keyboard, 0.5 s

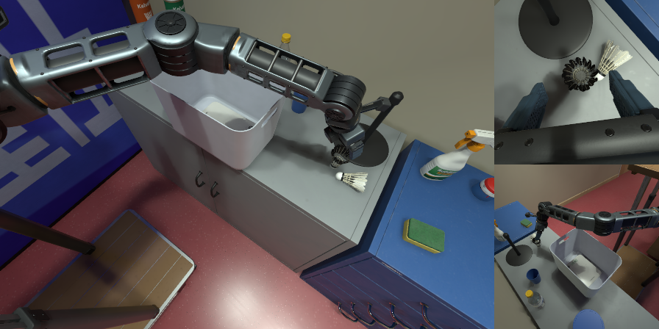R 296 522 390, 42 89 18, 39 0 -92, 86. Camera 1538, 3 86 51, 100 -3 0

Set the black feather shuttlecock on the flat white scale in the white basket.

> f1
